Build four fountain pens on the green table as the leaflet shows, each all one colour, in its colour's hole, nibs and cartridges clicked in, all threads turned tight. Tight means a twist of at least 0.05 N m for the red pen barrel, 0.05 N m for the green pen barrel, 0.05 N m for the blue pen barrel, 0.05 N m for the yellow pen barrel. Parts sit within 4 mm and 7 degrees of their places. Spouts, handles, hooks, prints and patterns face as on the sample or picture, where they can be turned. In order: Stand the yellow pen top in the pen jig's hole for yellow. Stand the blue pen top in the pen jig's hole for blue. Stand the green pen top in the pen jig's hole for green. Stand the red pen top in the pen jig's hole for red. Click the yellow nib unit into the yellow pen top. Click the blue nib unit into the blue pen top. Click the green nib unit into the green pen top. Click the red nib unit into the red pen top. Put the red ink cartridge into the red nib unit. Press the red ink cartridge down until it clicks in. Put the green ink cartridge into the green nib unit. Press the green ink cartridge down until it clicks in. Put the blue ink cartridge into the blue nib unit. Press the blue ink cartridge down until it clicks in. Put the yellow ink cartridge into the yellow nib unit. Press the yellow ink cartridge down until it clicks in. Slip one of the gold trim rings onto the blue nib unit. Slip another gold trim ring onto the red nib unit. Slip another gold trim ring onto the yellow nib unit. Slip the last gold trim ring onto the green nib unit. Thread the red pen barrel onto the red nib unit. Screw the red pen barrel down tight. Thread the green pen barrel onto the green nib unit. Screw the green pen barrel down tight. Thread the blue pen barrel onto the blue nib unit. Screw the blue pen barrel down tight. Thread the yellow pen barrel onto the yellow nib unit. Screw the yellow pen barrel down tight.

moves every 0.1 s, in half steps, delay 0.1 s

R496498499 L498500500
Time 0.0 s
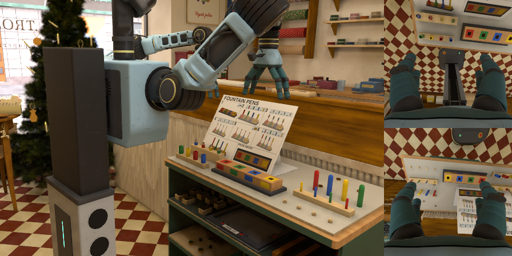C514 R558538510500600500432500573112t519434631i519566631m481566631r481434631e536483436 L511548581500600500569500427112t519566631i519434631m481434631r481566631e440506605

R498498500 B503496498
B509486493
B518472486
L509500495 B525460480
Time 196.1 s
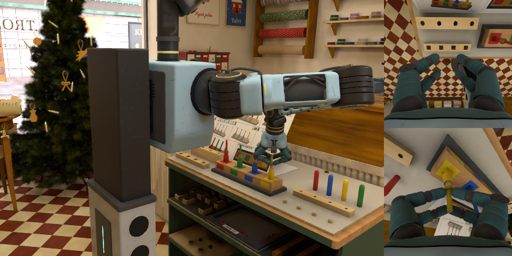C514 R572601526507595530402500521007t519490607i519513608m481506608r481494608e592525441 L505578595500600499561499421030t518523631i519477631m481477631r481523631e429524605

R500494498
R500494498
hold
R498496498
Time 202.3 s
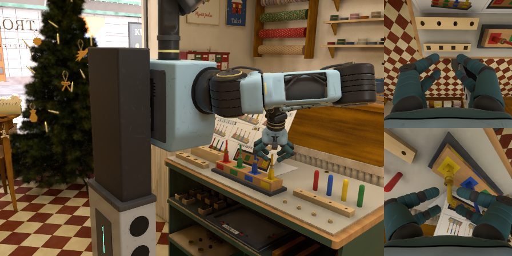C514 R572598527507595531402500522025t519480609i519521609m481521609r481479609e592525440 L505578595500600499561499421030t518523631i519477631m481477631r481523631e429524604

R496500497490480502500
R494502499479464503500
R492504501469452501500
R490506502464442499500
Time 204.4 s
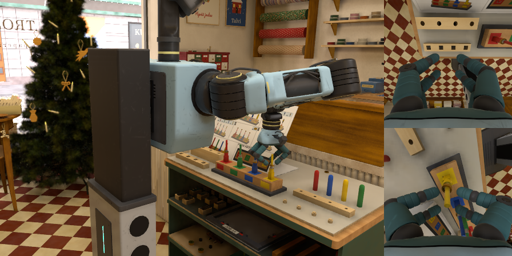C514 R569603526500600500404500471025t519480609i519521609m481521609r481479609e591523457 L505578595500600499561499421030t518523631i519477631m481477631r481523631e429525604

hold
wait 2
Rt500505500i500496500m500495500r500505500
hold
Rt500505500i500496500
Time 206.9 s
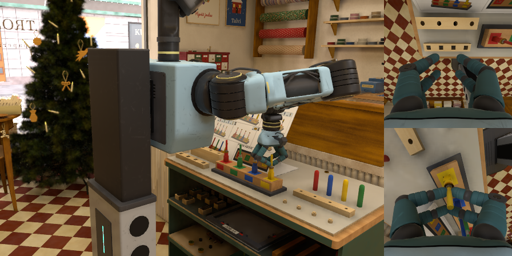C514 R569604526501600500404501471002t519493608i519511608m481506608r481494608e591523458 L505578595500600499561499421030t518523631i519477631m481477631r481523631e429525604

R498514498
hold
hold
hold
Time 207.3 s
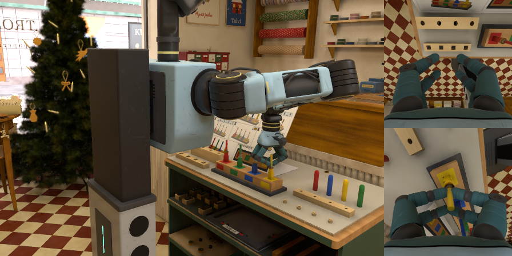C514 R569605526501600499404501471001t519493607i519511607m481506608r481494608e591524458 L505578595500600499561499421030t518523631i519477631m481477631r481523631e429525604

Rt500501500i500498500m500499499r500501499
Rt500500501i500500501m500499500r500499500
Rt500498500i500502500m500502500r500498500
Rt500495501i500504501m500505500r500496500
Rt500488501i500512501m500512500r500489500
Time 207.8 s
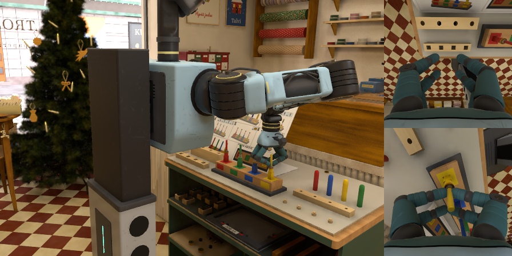C514 R569605526501600499404500471005t519491606i519513606m481508608r481492608e591524458 L505578595500600499561499421030t518523631i519477631m481477631r481523631e429525604

Rt500486503i500514503m500512501r500488501
R499504496t500485504i500511503
Rt500493502i500501502
Rt500500501
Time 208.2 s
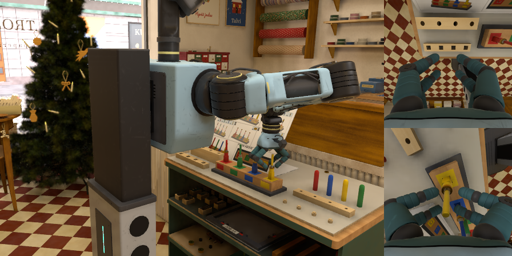C514 R569606526500600500404500471032t519476609i519524609m481519609r481480609e591524458 L505578595500600499561499421030t518523631i519477631m481477631r481523631e429525604

Rt500503500m500501500
R500494498i500498500
R500488498
R500480498
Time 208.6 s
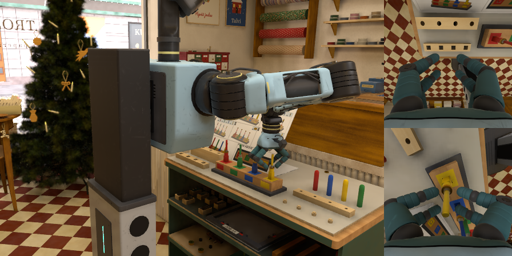C514 R569606526500600500404500471026t519479609i519521609m481520609r481480609e591524458 L505578595500600499561499421030t518523631i519477631m481477631r481523631e429525604

R500474498
R500472500
R500476500
R500482500
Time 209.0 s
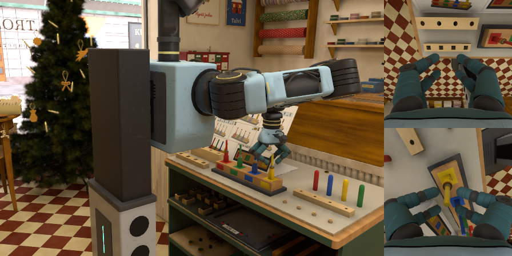C514 R569601526500600500404500471025t519479609i519521609m481520609r481480609e591522457 L505578595500600499561499421030t518523631i519477631m481477631r481523631e429525604

R500488498
R500492498
hold
hold
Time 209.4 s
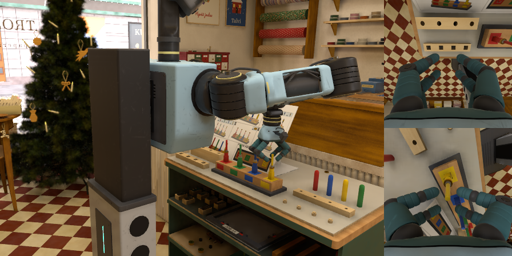C514 R569600526500600500404500471025t519479609i519521609m481520609r481480609e591522457 L505578595500600499561499421030t518523631i519477631m481477631r481523631e429525604

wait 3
R498500498500494500500
R498498498500490500500
R499488496
R499474496
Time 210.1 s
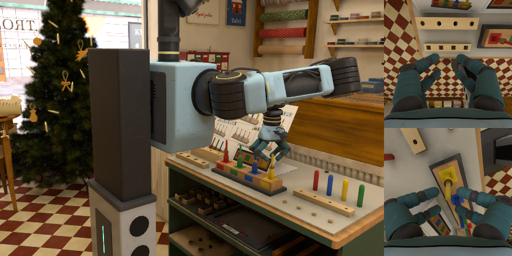C514 R569600526500600500405500469025t519479609i519521609m481520609r481480609e591522457 L505578595500600499561499421030t518523631i519477631m481477631r481523631e429525604

R499454496502506500500
R500440498506516503500
R507438497514544504500
R511448496520572503500e499476455
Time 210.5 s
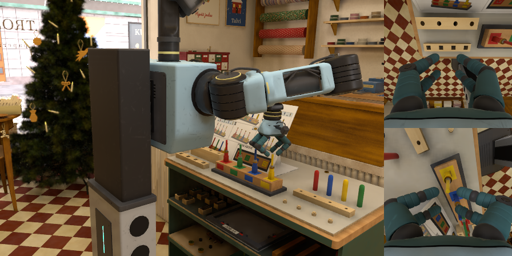C514 R569592526500600502404500472025t519479609i519521609m481520609r481480609e591519453 L505578595500600499561499421030t518523631i519477631m481477631r481523631e429525604

R515456494526600500500
R515460492531612497500
R514462490531616493500
R510466487530610488500
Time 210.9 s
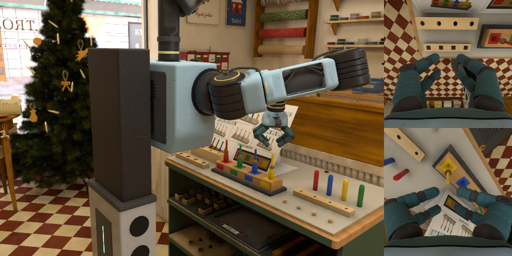C514 R572584526506599516404501527025t519479609i519521609m481520609r481480609e590515444 L505578595500600499561499421030t518523631i519477631m481477631r481523631e429525604

R506472489522590489500
R503480492516564490500
R503488496509536495500
R501496496
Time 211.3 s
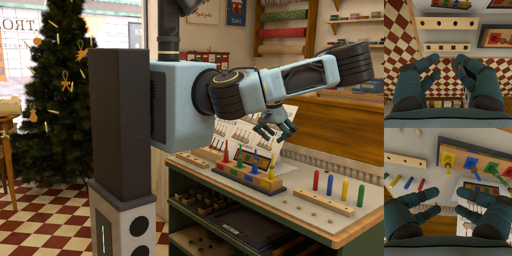C514 R574580525521595522429500570025t519479609i519521609m481520609r481480609e590512443 L505578595500600499561499421030t518523631i519477631m481477631r481523631e429525604

hold
hold
hold
hold
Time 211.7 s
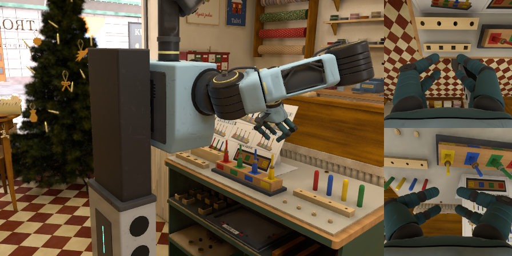C514 R574580524523595522431499573025t519479609i519521609m481520609r481480609e590513443 L505578595500600499561499421030t518523631i519477631m481477631r481523631e429525604

B500500504
B501500515
B502500530
B503500546
B503499558
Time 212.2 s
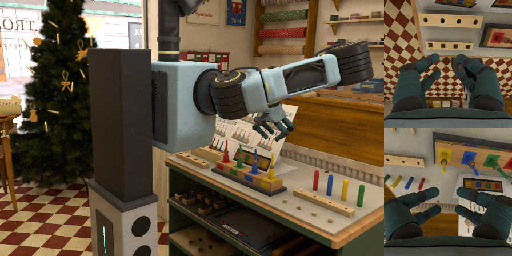C514 R572580530521595523427499569025t519479609i519521609m481520609r481480609e593513452 L499578597500600500565500424030t518523631i519477631m481477631r481523631e420525601

B504499568
B504499573
B504500574
B504500570
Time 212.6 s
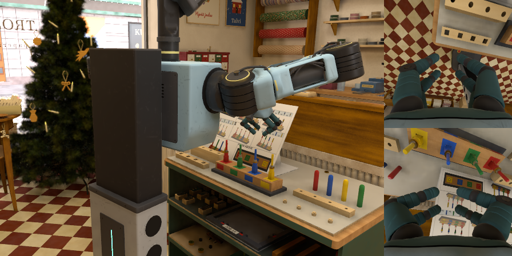C514 R562580549516595527415499553025t519479609i519521609m481520609r481480609e598513478 L478578600500600500579499439030t518523631i519477631m481477631r481523631e399525588

B504499563
B503499553
B502500540
B501500524
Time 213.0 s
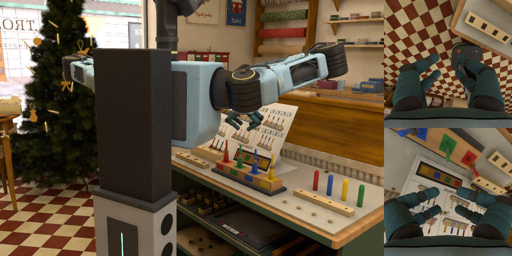C514 R551580563512595529408500539025t519479609i519521609m481520609r481480609e599513494 L460578600501600500588499452030t518523631i519477631m481477631r481523631e386525578

hold
hold
hold
hold
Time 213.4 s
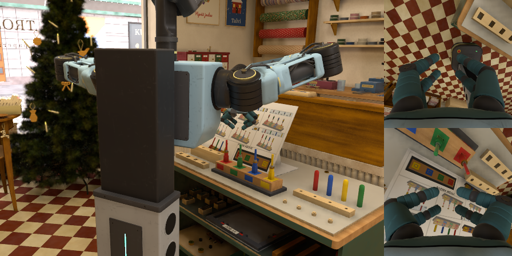C514 R548580566511595530406499535025t519479609i519521609m481520609r481480609e598513500 L455578599501600500590499456030t518523631i519477631m481477631r481523631e383525574

hold
hold
R509500491500502500500
R523502481500504498500
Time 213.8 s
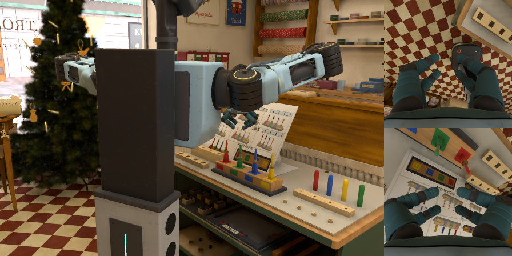C514 R548580566511595530406499535025t519479609i519521609m481520609r481480609e599513499 L455578599501600500590499456030t518523631i519477631m481477631r481523631e383525575

R548508463500508498500
R571512446500512500500
R591516431500516500500
R603516422500518500500
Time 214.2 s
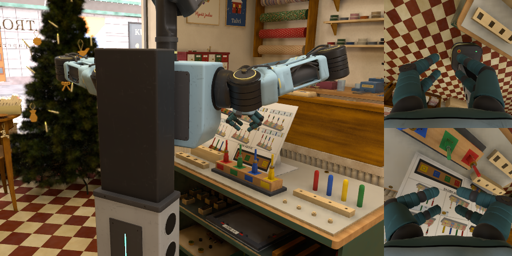C514 R557581560512595529408500540025t519479609i519521609m481520609r481480609e603516487 L455578599501600500590499456030t518523631i519477631m481477631r481523631e383525574

R607518419498520500500
R609518417498520500500
R609518417498522498500
R609518419498522498500
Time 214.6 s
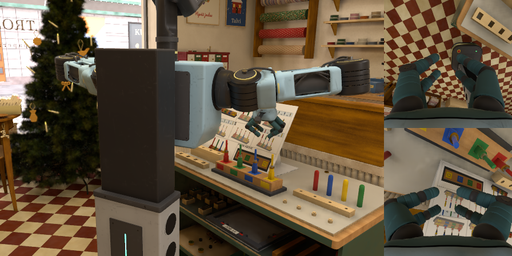C514 R575584547515595528413499549025t519479609i519521609m481520609r481480609e605526463 L456578599501600500590499456030t518523631i519477631m481477631r481523631e383525574

R611518420498522498500
R612518426498520498500
R613516448498520498500
R612512478500520498500
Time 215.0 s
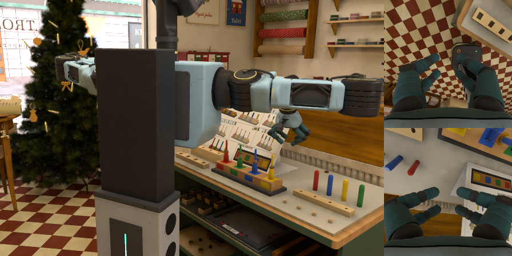C514 R594587534518595526420499559025t519479609i519521609m481520609r481480609e599535444 L456578599501600500590499456030t518523631i519477631m481477631r481523631e383525575

R607508518500518498500
R596504549500516500500
R587500568498514498500
R581498577500514498500e529460587 Le500500498
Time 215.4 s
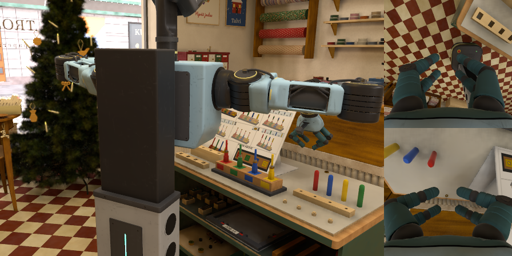C514 R611589537520595523426499567025t519479609i519521609m481520609r481480609e602533450 L456578599501600500590499456030t518523631i519477631m481477631r481523631e383524575

R579496581500512498500
R579494581502512498500
R579494581500512498500
R579498583500512498500
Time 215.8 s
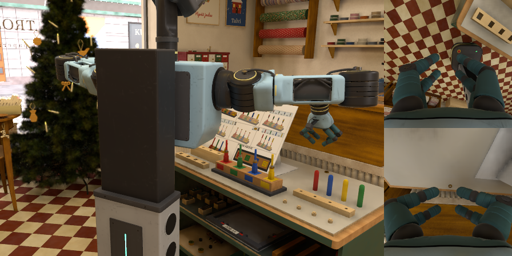C514 R625589550522595521431500572025t519479609i519521609m481520609r481480609e605526465 L456578599501600500590499456030t518523631i519477631m481477631r481523631e383525574

R577506582500512498500
R573518580503512496500
R563540568503510496500
R551564554503508496500
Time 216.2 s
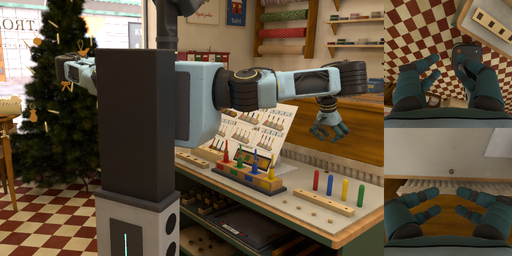C514 R638591563523595519436500577025t519479609i519521609m481520609r481480609e605524482 L456578599500600500590499456030t518523631i519477631m481477631r481523631e383525574

R533588535502506498500
R517600521
R505606509
R499600504e491538533
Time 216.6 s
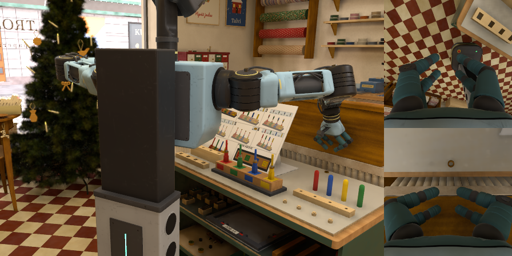C514 R644606569524595518439500579025t519479609i519521609m481520609r481480609e604530491 L456578599501600500590499456030t518523631i519477631m481477631r481523631e383525574

R498578502e492528529
R498552502
R498528500
R496514499
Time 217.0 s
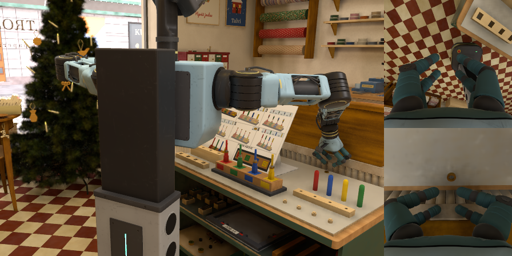C514 R644618570525595519439500579025t519479609i519521609m481520609r481480609e603534495 L456578599501600500590499456030t518523631i519477631m481477631r481523631e383524574

R498506498
R498502500
hold
hold
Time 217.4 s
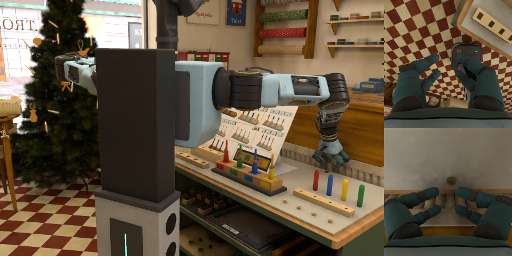C514 R644620570525595519439500579025t519479609i519521609m481520609r481480609e603535495 L456578599501600500590499456030t518523631i519477631m481477631r481523631e383524574

hold
R494506501
R491512503
R490520502
R491522503
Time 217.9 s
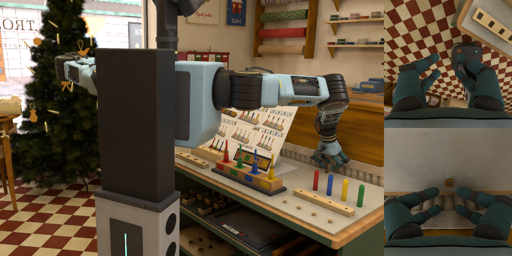C514 R643622570525595519439500579025t519479609i519521609m481520609r481480609e603536496 L456578599501600500590499456030t518523631i519477631m481477631r481523631e383524574

R494520501
R498514500
hold
hold
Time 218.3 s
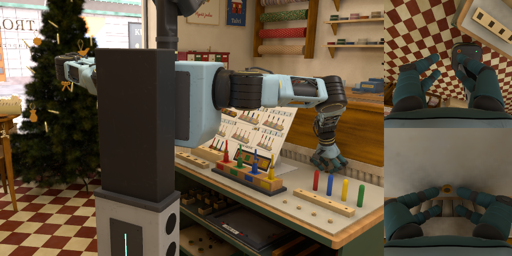C514 R642624571525595519439500579025t519479609i519521609m481520609r481480609e602537497 L455578599501600500590499456030t518523631i519477631m481477631r481523631e383524574

hold
Rt500505500i500495500m500495500r500505500
hold
R498504498r500505500
R498504498t500505500i500495500m500495500r500505500
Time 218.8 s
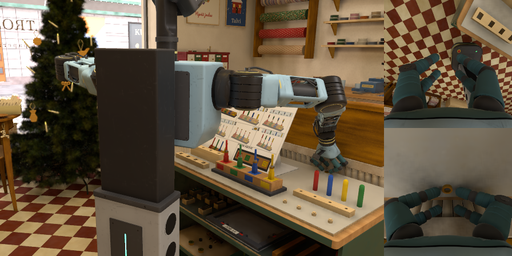C514 R642624571525595519439500579018t519483609i519517609m481517609r481483609e602537497 L456578599501600500590499456030t518523631i519477631m481477631r481523631e383524575

Rm500495500r500505500
Rt500504500i500496500m500495500r500505500
Rt500504501i500496501m500495500r500505500
Rt500499501i500501501m500495500r500505500
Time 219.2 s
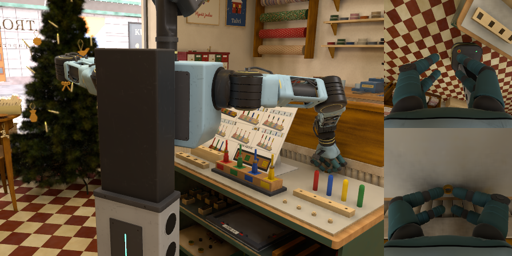C514 R642624571525595519439500579011t519487608i519514608m481511609r481489609e602537497 L456578599501600500590499456030t518523631i519477631m481477631r481523631e383524574

Rm500495500r500505500
Rm500495500r500505500
Rt500501500i500498500m500500499r500501499
Rt500503499i500496498m500498497r500502497
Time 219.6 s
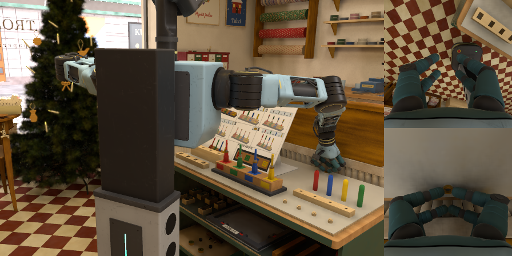C514 R642624571525595519439500579010t519487608i519514608m481507609r481493609e602537497 L455578599501600500590499456030t518523631i519477631m481477631r481523631e383524574

hold
R500500498
R500496498i500497500
R500488498
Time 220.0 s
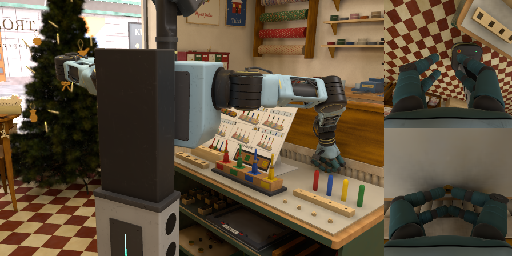C514 R642624571525595519439500579007t519489608i519512607m481507607r481494607e602537497 L455578599501600500590499456030t518523631i519477631m481477631r481523631e383524574

R500480498
R498470498t500501500i500499500m500499500r500501500
R498458498
R498434498
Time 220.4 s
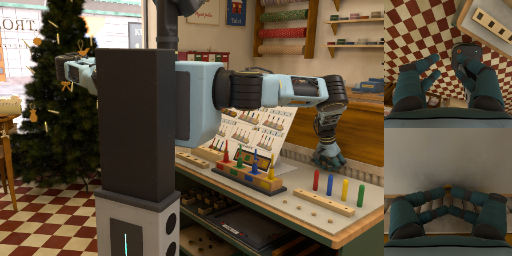C514 R642621571525595519439500579007t519489608i519512609m481507608r481493608e603535496 L456578599500600500590499456030t518523631i519477631m481477631r481523631e383524574

R498408498i500498499
R498386498
R496376497
R495374493
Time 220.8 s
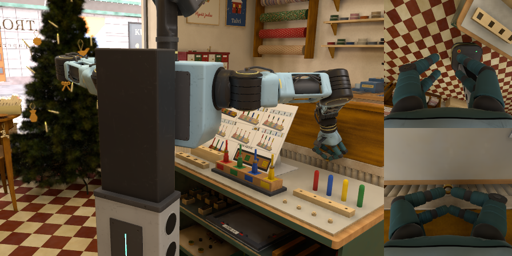C514 R642606571525595519439500579007t519489608i519512609m481507608r481493608e604528491 L456578599500600500590499456030t518523631i519477631m481477631r481523631e383524574

R488380486500498500500t500502499m500498499r500502499
R471404467500492500500i500497498e505464450
R451432448500488500500m500497499
R430462425498484500500m500497498r500503498
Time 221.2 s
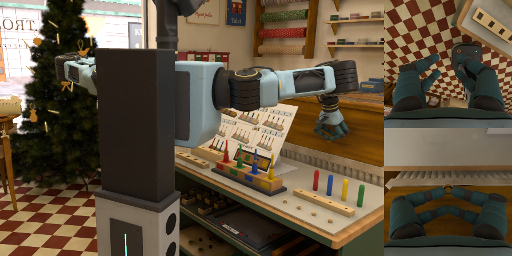C514 R640587568525595520437500578007t519489608i519512609m481507608r481493608e605522482 L456578599500600500590499456030t518523631i519477631m481477631r481523631e383524574

R418484413498480500500
R411496406498478502500
R409500403500478502500i500496498
R407500403500478502500
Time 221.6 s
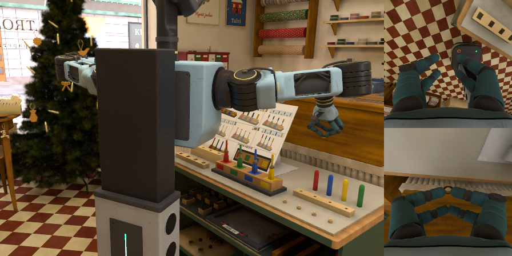C514 R628584556524595522430500571007t519489608i519512609m481506608r481494608e606524468 L456578599501600500590499456030t518523631i519477631m481477631r481523631e383524574

R407500403500476502500
R405502407498476502500
R400502414498474502500
R390502439498472502500
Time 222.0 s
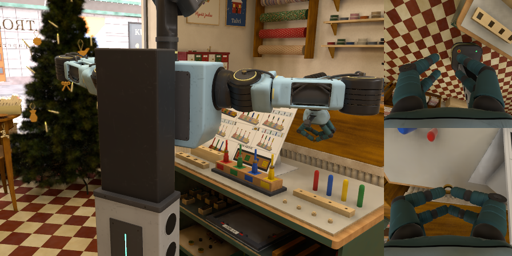C514 R611584538520594526420500560007t519489609i519512609m481506608r481494608e600534446 L456578599501600500590499456030t518523631i519477631m481477631r481523631e383524575

R377500469498468502500
R365500512498464502500
R355500547498460502500
R350502571498456502500e542434622
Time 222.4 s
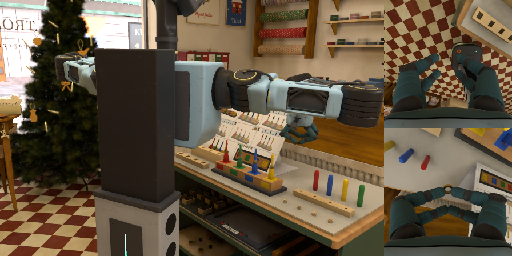C514 R591584535515595529411501545007t519489609i519512609m481506608r481494608e601534447 L456578599500600500590499456030t518523631i519477631m481477631r481523631e383524575

R347502578500456502500
R349500576500456502500
R354500571500458502500
R371502562499462504500
